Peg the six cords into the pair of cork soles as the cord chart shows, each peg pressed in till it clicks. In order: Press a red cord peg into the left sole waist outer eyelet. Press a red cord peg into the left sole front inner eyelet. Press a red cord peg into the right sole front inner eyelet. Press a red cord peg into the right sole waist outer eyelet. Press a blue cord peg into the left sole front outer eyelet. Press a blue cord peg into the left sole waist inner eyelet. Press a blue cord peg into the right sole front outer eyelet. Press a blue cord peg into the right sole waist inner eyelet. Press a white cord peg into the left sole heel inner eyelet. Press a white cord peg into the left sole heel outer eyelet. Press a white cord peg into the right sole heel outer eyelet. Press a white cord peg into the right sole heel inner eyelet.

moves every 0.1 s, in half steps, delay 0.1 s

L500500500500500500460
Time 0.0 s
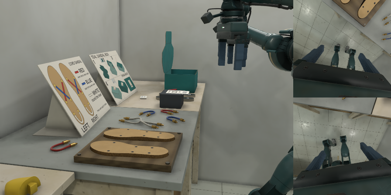C513 R591532547500600500487500599110e600490621 L562527472500600501486499599110e614484418

L502502494500500500460
L505506482500500500460
L513516459502498500460
L522524434504492498460
L526530414510480493460
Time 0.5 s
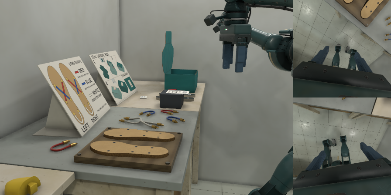C513 R591532547500600499487501599110e600490621 L565530464500600502483498599072e618487411

L530534404515466487460
L532538402521454483465e567540427
L532538400525446480500
L532536400525444480500
L532536400527442480500
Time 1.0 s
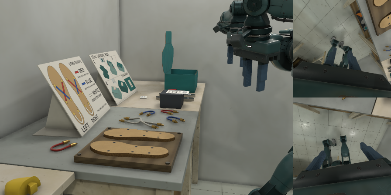C513 R591532547500600499487501599110e600490621 L573539438509597523444485582027e635498393

L532536400527442480500
L532536400527442480500
L532538400525444480500
L532538400525444478500
L530536402525444480500
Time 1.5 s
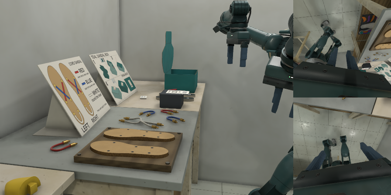C513 R591532547500600499487501599110e600490621 L582549412506586551409484538028e654510384

L530534404525444480500
L526532412525444480500
L521526428525446482500
L515520449521456485500
L510512467513470489500
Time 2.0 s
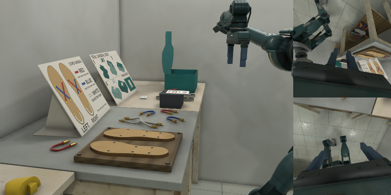C513 R591532547500600499487500599110e600490621 L589556391489572568401497488028e664516382

L505506484506484494500
L502504494502494498500
hold
L500500500
hold
hold
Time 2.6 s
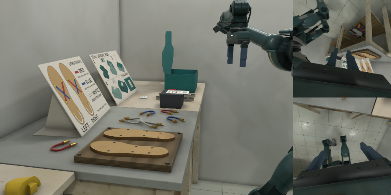C513 R591532547500600500487500599110e600490621 L589557388486571570402500481028e665517382

B500500499
B503502494
B508505484
B514509473
B519512462
B524515453
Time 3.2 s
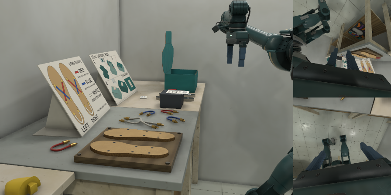C513 R589532548500600499493500600110e603490622 L579557390490571570401500486028e651517379

B528518443
B533520436
B536521429
B539522425
B540523421
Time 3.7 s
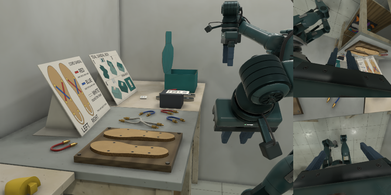C513 R582532555499600500515500599110e613490624 L537557404506571571400500509028e602517377

B541524419
B542524417
B542524418
B540523422
B538522426
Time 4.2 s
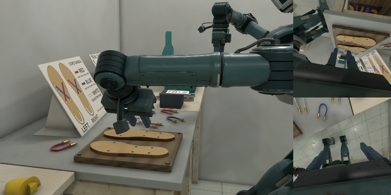C513 R576532567499600500544500590110e626490624 L488557436527571565407500538028e543517391

B535521431
B531519437
B527516446
B523514454
B518512464
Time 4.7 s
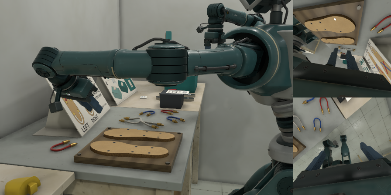C513 R574532577499600500563501577110e635490621 L458557469541571557419500558028e503517412

B512508475
B506504487
hold
hold
hold
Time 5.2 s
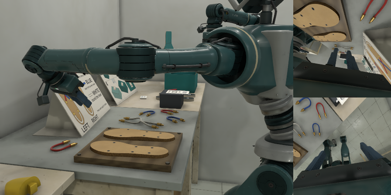C513 R574532580499600500568500573110e637490620 L451557480545571555423500563028e495517417

hold
hold
L484502498
L466506495
L444518496
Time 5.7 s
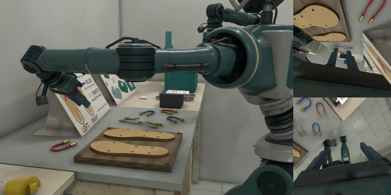C513 R574532580499600500568500573110e637490620 L448558479545571555422500563028e493516420

L428528494
L432554495
L450590498
L471606499500498500500
L488600499
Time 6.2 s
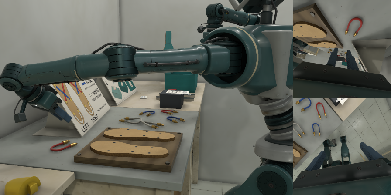C513 R574532580499600500568500573110e637490620 L434575478545570555422500563028e483523440

L498574499
L500550500
L498526499
L498510499
L500502500
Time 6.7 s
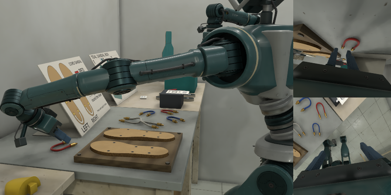C513 R574532580499600500568500573110e637490620 L434587477544571555422500563028e483530446

hold
hold
hold
L504506508
L508514516
L514524522
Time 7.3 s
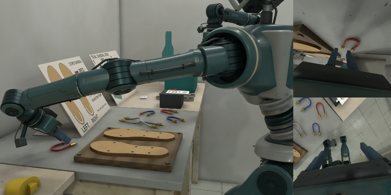C513 R574532580499600500568500573110e637490620 L434588479544571555422500563028e483529444

L515532523500498500500
L513528517
L509520509500498500500
L504510505
hold
